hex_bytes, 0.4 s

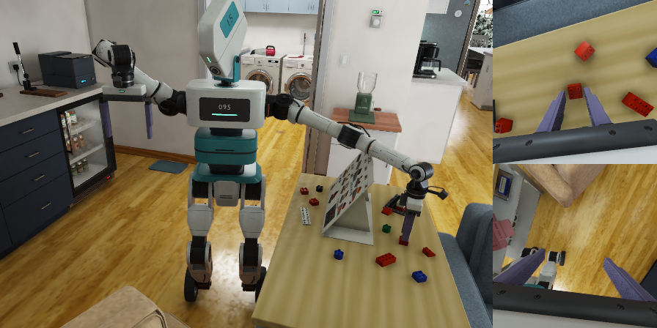R -386 419 1147, 0 100 0, -100 0 3, 128. L 617 772 1106, 0 100 0, -38 0 -92, 41. Base. Camera 812, 1 41 91, 100 -3 0

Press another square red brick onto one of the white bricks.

8008008008008008000007FE7FE85A800800800B8A800800800
